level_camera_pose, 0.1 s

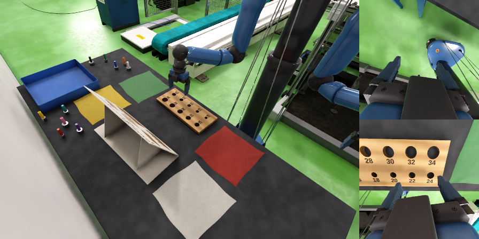R 18 693 843, 0 100 0, -82 0 57, 94. L 766 664 426, 0 100 0, -82 0 57, 94. Base. Camera 786, 2 75 66, 100 -3 0
R504673461500600500418500557094 L692666356500600500418500557094 B500500500

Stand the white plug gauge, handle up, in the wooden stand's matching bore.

B503445505
